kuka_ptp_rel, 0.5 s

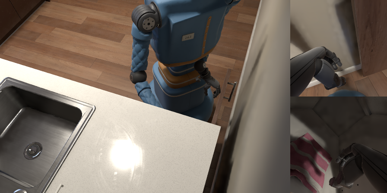R joints 19 18 -7 82 -34 -73 65, 532 -472 591, 0 -34 -94, 56 -78 28, 46, tips 17 10 124, 26 72 125, 6 71 125, -15 71 121. L joints -17 0 -39 95 -56 -68 111, 277 82 490, 16 -18 -97, -60 -79 5, 33, tips 17 -22 124, 26 -71 125, 6 -71 125, -15 -72 121. Torso joints 243. Camera 990 -549 1817, -55 15 -82, 38 92 -8

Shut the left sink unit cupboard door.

R: PTP_REL {A1 -8.85, A2 -0.39, A3 -6.62, A4 5.77, A5 -22.42, A6 3.63, A7 16.89}
R: GRIP(27.2)
R: SET_thumb({thumb_x -0.1, thumb_y 9.2, thumb_z -0.5})
R: SET_index({index_x 0.3, index_y -4.7, index_z -1.0})
R: SET_middle({middle_x 0.0, middle_y -2.8, middle_z -0.5})
R: SET_ring({ring_x 0.2, ring_y -1.7, ring_z 0.0})
